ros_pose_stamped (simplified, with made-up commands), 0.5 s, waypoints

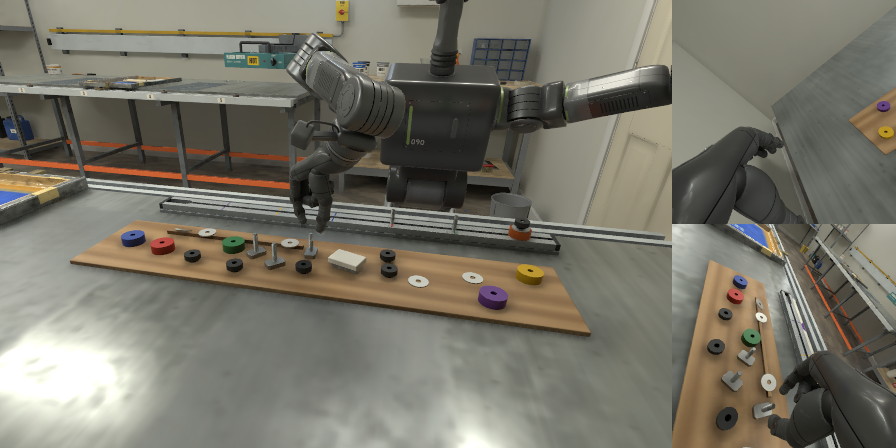R 616 -206 67, 0 0 -100, -57 -82 0, 16, tips 15 25 124, 15 68 126, 6 43 74, -10 40 66, -21 39 60. L 504 383 333, 0 0 -100, -100 0 0, 96, tips 15 12 123, 21 -106 124, 4 -106 125, -13 -107 122, -28 -104 102. Base. Camera 1186 -51 337, -89 -17 -42, -20 98 2
right_pose: {position: {x: 0.6159, y: -0.2062, z: 0.0670}, orientation: {x: -0.954, y: 0.299, z: -0.001, w: 0.000}}
right_gripper: {position: 0.0155}
right_thumb: {thumb_x: 0.0147, thumb_y: 0.0252, thumb_z: 0.1244}
right_index: {index_x: 0.0153, index_y: 0.0682, index_z: 0.1255}
right_middle: {middle_x: 0.0064, middle_y: 0.0433, middle_z: 0.0738}
right_ring: {ring_x: -0.0101, ring_y: 0.0402, ring_z: 0.0661}
right_little: {little_x: -0.0215, little_y: 0.0392, little_z: 0.0595}
left_pose: {position: {x: 0.5038, y: 0.3829, z: 0.3327}, orientation: {x: 0.707, y: -0.707, z: 0.001, w: 0.002}}
left_gripper: {position: 0.0960}
left_thumb: {thumb_x: 0.0151, thumb_y: 0.0120, thumb_z: 0.1231}
left_index: {index_x: 0.0211, index_y: -0.1057, index_z: 0.1242}
left_middle: {middle_x: 0.0040, middle_y: -0.1062, middle_z: 0.1253}
left_ring: {ring_x: -0.0125, ring_y: -0.1069, ring_z: 0.1215}
left_little: {little_x: -0.0281, little_y: -0.1044, little_z: 0.1022}
base: {forward: 0.0000, left: 0.0000, turn_left: 0.000}

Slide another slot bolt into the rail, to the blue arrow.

right_pose: {position: {x: 0.6140, y: -0.2072, z: 0.0367}, orientation: {x: -0.954, y: 0.298, z: -0.001, w: 0.000}}
right_gripper: {position: 0.0039}
right_thumb: {thumb_x: 0.0148, thumb_y: 0.0342, thumb_z: 0.1245}
right_index: {index_x: 0.0154, index_y: 0.0589, index_z: 0.1257}
right_middle: {middle_x: 0.0064, middle_y: 0.0432, middle_z: 0.0747}
right_ring: {ring_x: -0.0104, ring_y: 0.0403, ring_z: 0.0656}
right_little: {little_x: -0.0212, little_y: 0.0392, little_z: 0.0596}
left_pose: {position: {x: 0.5037, y: 0.3830, z: 0.3327}, orientation: {x: 0.707, y: -0.707, z: 0.001, w: 0.002}}
base: {forward: -0.0001, left: 0.0001, turn_left: 0.000}
